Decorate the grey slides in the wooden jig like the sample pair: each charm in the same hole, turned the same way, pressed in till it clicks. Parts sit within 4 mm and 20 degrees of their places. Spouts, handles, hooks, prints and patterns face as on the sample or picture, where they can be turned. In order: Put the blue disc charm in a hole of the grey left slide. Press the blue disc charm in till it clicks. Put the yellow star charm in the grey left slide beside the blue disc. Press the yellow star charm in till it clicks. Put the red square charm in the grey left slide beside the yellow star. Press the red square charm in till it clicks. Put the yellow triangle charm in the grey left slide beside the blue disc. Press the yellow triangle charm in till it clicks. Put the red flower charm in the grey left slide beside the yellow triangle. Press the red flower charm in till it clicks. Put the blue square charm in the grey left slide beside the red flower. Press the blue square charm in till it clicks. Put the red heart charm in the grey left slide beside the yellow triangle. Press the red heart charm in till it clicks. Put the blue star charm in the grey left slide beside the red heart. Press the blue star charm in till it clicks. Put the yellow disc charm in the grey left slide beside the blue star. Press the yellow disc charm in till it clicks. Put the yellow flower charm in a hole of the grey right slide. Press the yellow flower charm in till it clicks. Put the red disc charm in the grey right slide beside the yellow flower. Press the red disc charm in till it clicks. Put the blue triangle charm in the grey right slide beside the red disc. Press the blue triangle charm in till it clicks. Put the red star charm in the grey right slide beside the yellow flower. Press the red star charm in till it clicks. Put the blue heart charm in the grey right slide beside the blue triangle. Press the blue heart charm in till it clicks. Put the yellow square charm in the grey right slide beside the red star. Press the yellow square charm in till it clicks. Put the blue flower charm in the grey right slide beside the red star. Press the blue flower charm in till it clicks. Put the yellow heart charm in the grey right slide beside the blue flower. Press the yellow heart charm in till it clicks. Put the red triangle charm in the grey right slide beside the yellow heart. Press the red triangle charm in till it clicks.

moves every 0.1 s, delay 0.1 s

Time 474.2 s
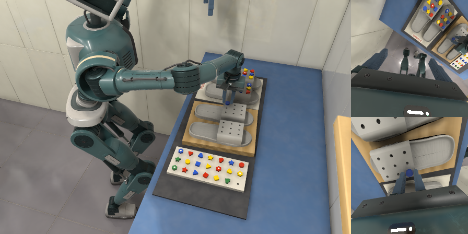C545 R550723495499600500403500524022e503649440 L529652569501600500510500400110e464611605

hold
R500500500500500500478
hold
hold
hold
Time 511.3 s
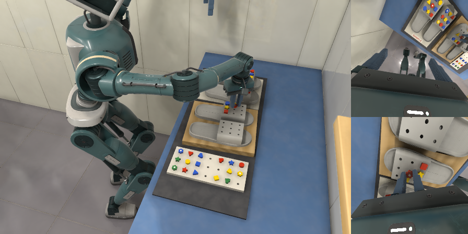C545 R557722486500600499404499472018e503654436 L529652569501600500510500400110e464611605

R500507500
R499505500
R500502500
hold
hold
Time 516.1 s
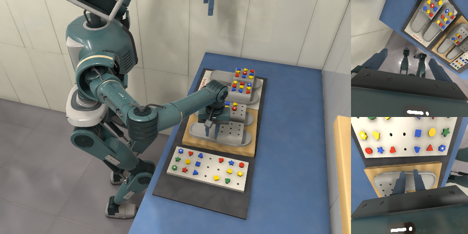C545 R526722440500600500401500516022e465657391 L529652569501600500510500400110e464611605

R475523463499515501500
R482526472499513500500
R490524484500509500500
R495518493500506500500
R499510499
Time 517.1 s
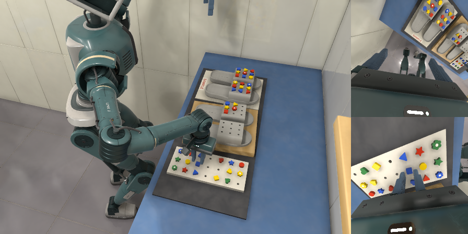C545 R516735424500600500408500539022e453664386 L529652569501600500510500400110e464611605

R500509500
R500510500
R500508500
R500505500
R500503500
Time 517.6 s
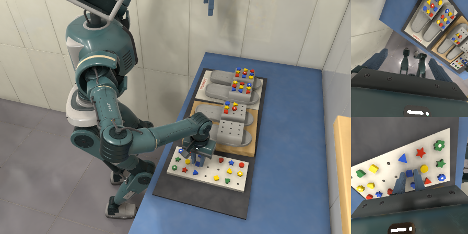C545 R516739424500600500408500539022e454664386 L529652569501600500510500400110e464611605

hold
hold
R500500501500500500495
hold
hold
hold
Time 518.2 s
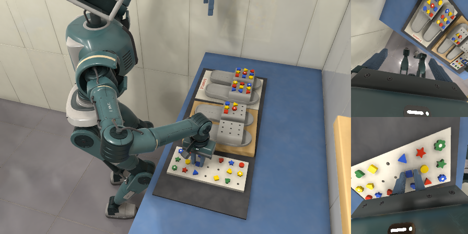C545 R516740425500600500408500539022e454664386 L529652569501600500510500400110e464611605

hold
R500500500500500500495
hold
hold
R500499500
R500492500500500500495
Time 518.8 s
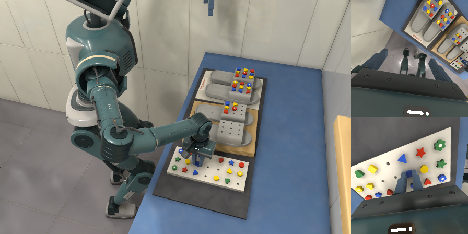C545 R516740425500600500408500539016e454664386 L529652569501600500510500400110e464611605

R501483500
R505473505500499500500
R510466512500498500500e511489505
R517465523500497501500e524482510
R523469531500497501500
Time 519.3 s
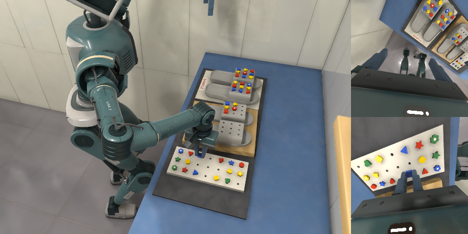C545 R520725430500600500407500537015e458660388 L529652569501600500510500400110e464611605

R527476537499497500500
R529482540500497500500
R530486541500497500500
R530490542500497500500
R530492542500497499500
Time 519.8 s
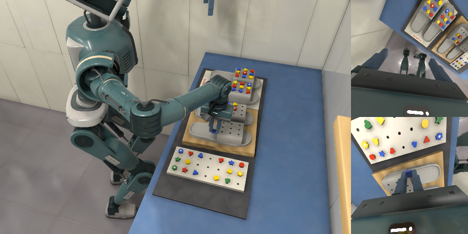C545 R535716451499600500405499532015e479651402 L529652569501600500510500400110e464611605

R530495542500497499500e534490536
R531497542500497499500e532491539
R531500542501496500500
R529504539
R525506534500497499500
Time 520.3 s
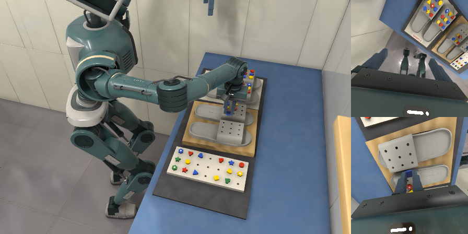C545 R550715473499600500403499526015e496649423 L529652569501600500510500400110e464611605

R517509523
R509510512
R504507504
hold
hold
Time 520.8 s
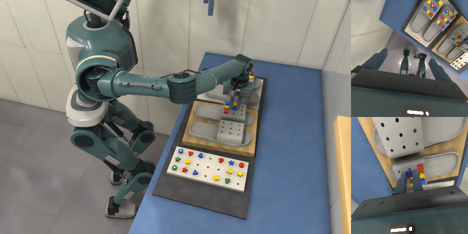C545 R555718480500600500403500524015e500651430 L529652569501600500510500400110e464611605

hold
R500500500
R500501500
R500507500
R500512501
R500513501
R500510500
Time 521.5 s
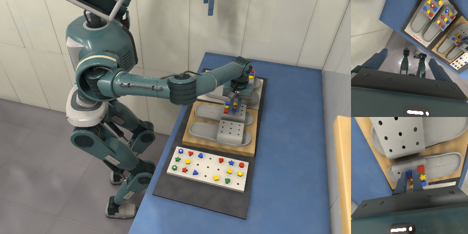C545 R555722480500600500403500524015e501653431 L529652569501600500510500400110e464611605

R500507500
R500505500
hold
hold
hold
R500502500500499500510
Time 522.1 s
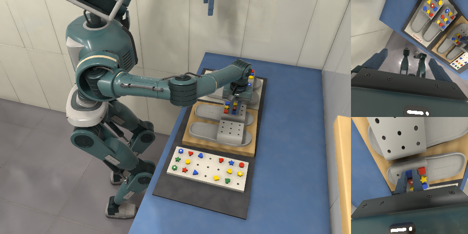C545 R555724480500600500403500524015e501654431 L529652569501600500510500400110e464611605

R500502500500499500504
hold
hold
R499497500
R500494500
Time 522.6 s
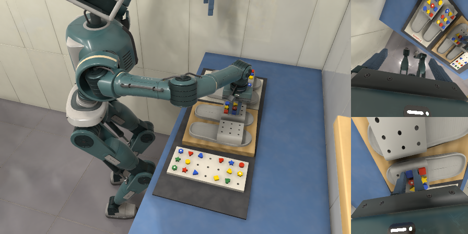C545 R555724480500600500403500524019e501654431 L529652569501600500510500400110e464611605

R500493500
R500494500
hold
hold
R500500499500500500481
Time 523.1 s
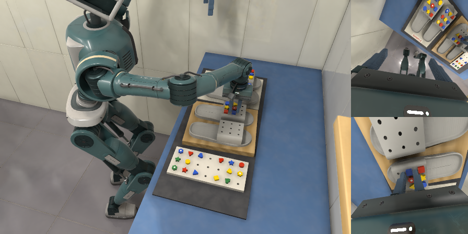C545 R555722480500600500403500524019e501653431 L529652569501600500510500400110e464611605

hold
hold
hold
R500501500
R500504500
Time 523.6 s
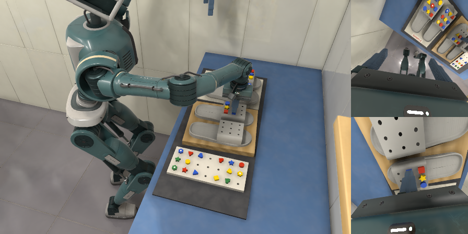C545 R555722480500600500403500524000e501653430 L529652569501600500510500400110e464611605

R500507500
R500509500
R500511500
R500515500
R500519500500500501500
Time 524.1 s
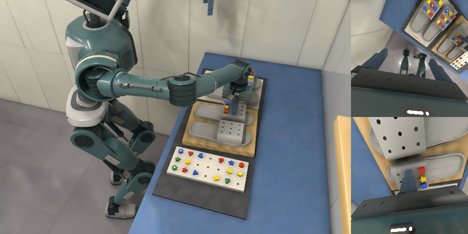C545 R555723480501600500403501524000e501654430 L528652569501600500510500400110e464611605

R500522500
R500524500
hold
R500524500
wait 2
R500514500
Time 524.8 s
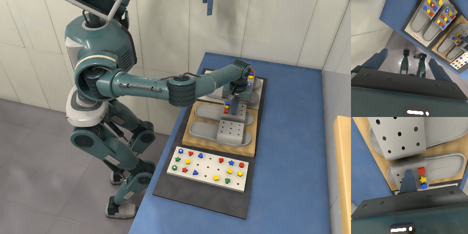C545 R555724480501600500403501524000e501654431 L528652569501600500510500400110e464611605

R500504498
R497492489
R493481477500500500523
R488480464500498500500e481486470
R484489456500496500500
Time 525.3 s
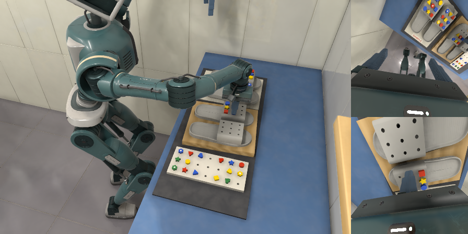C545 R553719473500600500403500523005e497651423 L529652569501600500510500400110e464611605

R484497452500495500500
R484501451500494500500
R484505452500493501500
R483509453500493501500
R484515454500493500500
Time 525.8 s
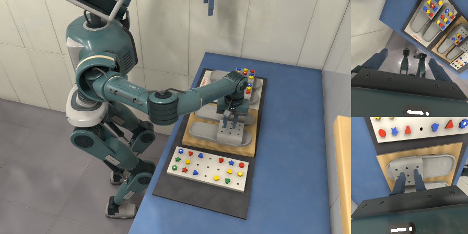C545 R545718448500600500401500513023e482653404 L529652569501600500510500400110e464611605

R485521458500493500500
R488528466500494500500
R492532476500495500500
R496527486500496501500e497507497
R499519494e500502500
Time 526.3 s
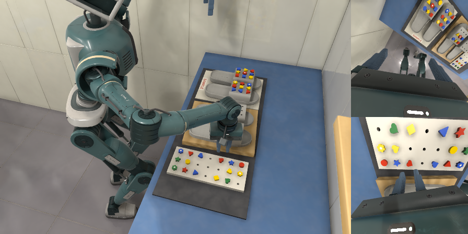C545 R539732430500600500400500502023e474659396 L529652569501600500510500400110e464611605

R500510500500499500500
hold
R500500500
hold
R500500500
R500505500
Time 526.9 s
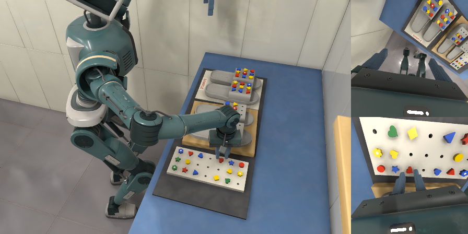C545 R538735429499600500400499500023e474659397 L529652569501600500510500400110e464611605

R500510500
R500510500
R500508500
R500505500
R500503500
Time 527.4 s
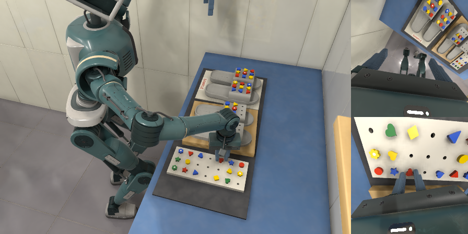C545 R538739429499600500400499500023e475661397 L529652569501600500510500400110e464611605

hold
hold
R500500500500500500495
hold
R500500500500500500495
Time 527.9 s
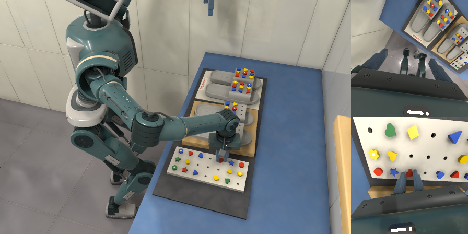C545 R539740429499600500400499500018e475661397 L529652569501600500510500400110e464611605

hold
R500499500
R500493500
R500484501500500500495
R502471504500497500500
R505462509500494500500
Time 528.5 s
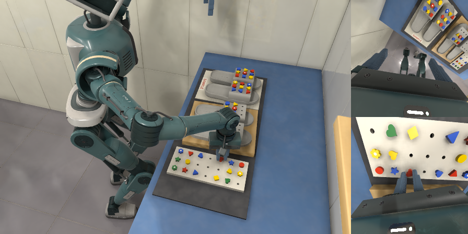C545 R539735430500600500400500500017e474659397 L529652569501600500510500400110e464611605

R510460520500491500500
R514463531500489500500
R518471540499489500500e525482524
R521478545500489500500
R522487548500489500500
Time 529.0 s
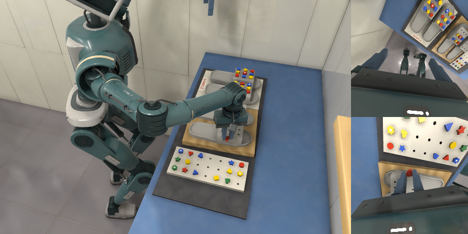C545 R545717444500600500402500482017e484651407 L529652569501600500510500400110e464611605

R523492549500489500500
R523497550500489500500
R523500550500489499500
R523503549501489499500
R522504548501489499500
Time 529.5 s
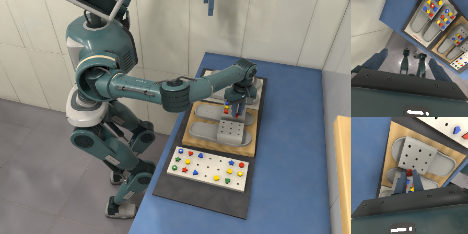C545 R557714471500600500407499463017e499651428 L529652569501600500510500400110e464611605

R520507545500489500500
R518508539500490499500
R513509527500493499500
R508508515500496499500
R504505507
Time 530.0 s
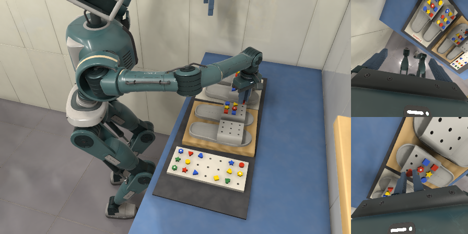C545 R566718490500600500414500448017e506656447 L529652570501600500510500400110e464611605

hold
hold
hold
hold
R500506499
R500513499
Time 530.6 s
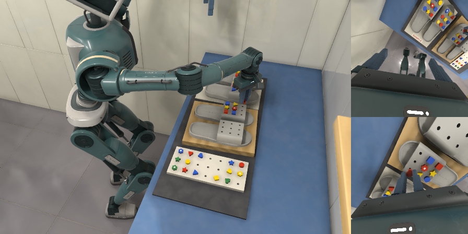C545 R566719491500600500415500448017e506656447 L529652569501600500510500400110e464611605

R500514500
R500510500
R499507500
R499506500e500500500
Re500498501
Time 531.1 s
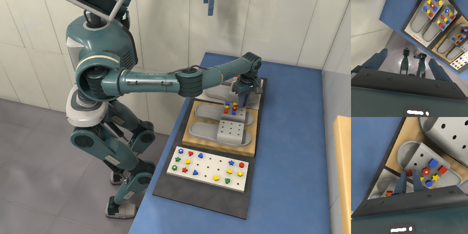C545 R566724491500600500415500448017e506659447 L529652569501600500510500400110e464611605

hold
hold
hold
R500502500500500501510
R500502500500500501504
hold
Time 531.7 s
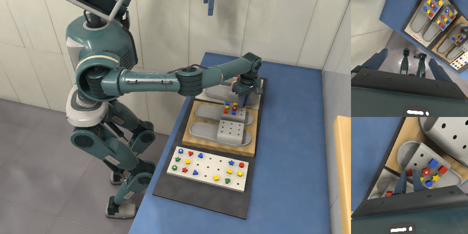C545 R566725491499600500415499448024e506659448 L529652569501600500510500400110e464611605

hold
R500497500
R500494500
R500493499
R500495499
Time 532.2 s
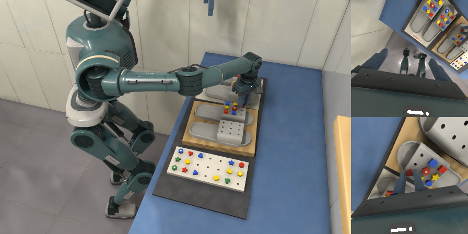C545 R566723491499600500415499448021e506658448 L529652569501600500510500400110e464611605

R500497499
hold
hold
R500500500500500500479
hold
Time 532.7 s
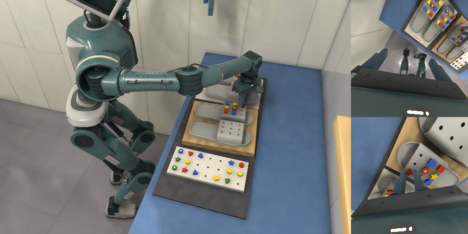C545 R566722491499600500415499448016e506657447 L529652569501600500510500400110e464611605

hold
hold
hold
R500504500
R499507499
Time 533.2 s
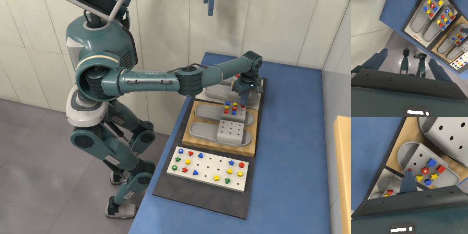C545 R566723491499600500415500448000e506658447 L529652569501600500510500400110e464611605

R499510499
R500512499
R500516499
R499520499
R499522499
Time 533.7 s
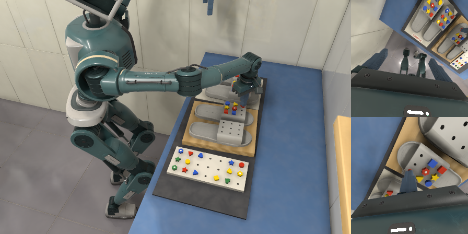C545 R566724491501600500415501448000e506658447 L528652569501600500510500400110e464611605

R499524499
hold
hold
hold
R499515499
R498504497
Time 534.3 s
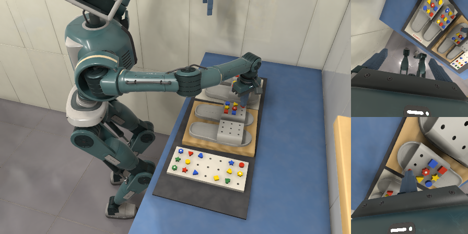C545 R566724491501600500415501448000e506658447 L528652570501600500510500400110e464611605

R496491489
R493480477500500500525
R490477463500502499500
R486486453500505500500
R485495448500507501500
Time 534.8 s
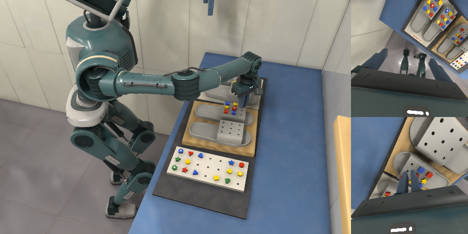C545 R562716476500600500413500450017e502653433 L529652569501600500510500400110e464611605

R485499448500509501500e479495459
R485502448500509500500e478496462
R485505448500509500500
R485508449500509500500
R485511449500509501500
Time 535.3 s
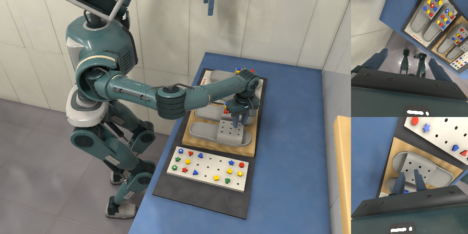C545 R554718449500600500406500465025e490653412 L529652569501600500510500400110e464611605

R486516451500509501500
R487522454500509500500
R489528462499508500500
R492531472500507500500
R496526485500506500500
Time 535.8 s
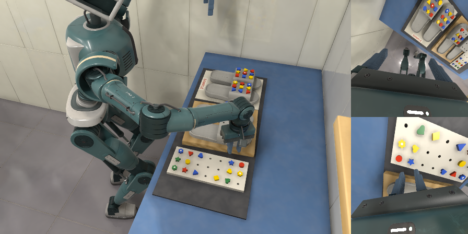C545 R548730427500600500402500480025e480659401 L529652569501600500510500400110e464611605

R498519494500504500500
R500510499
hold
hold
hold
R500505501
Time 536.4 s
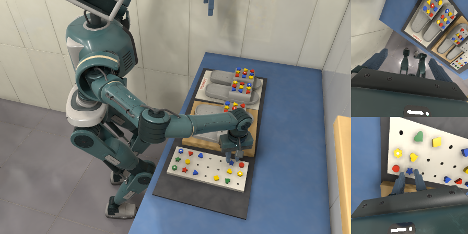C545 R548735426500600500401500483025e480661401 L529652569501600500510500400110e464611605

R500509501500501500500
R500511500
R500508500e502498502
R500505500e502497502
R500502500e500500500
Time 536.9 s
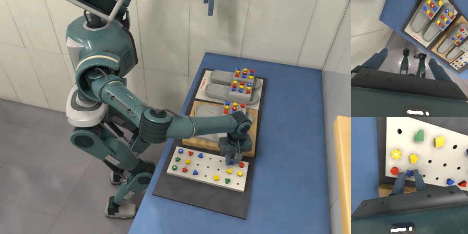C545 R548739426500600500401500484025e481661402 L529652569501600500510500400110e464611605

hold
hold
hold
R500500500500500500495
hold
R500500500500500500495
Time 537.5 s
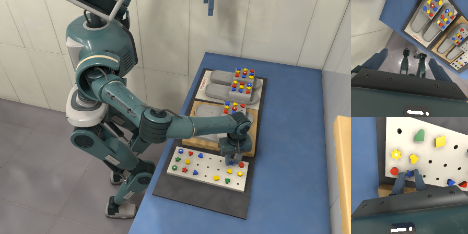C545 R548740426500600500401500484021e481662401 L529652569501600500510500400110e464611605

hold
R500500500500500500495
hold
R500496500
R500489500
R501477503500501500500
R503466507500503500500
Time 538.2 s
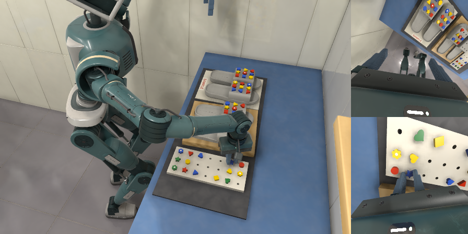C545 R548736426500600500401500484019e480660401 L529652569501600500510500400110e464611605

R505462516500506500500
R507464526499507501500
R510470534499508501500
R513476539500508500500e519485522
R513482543500508500500
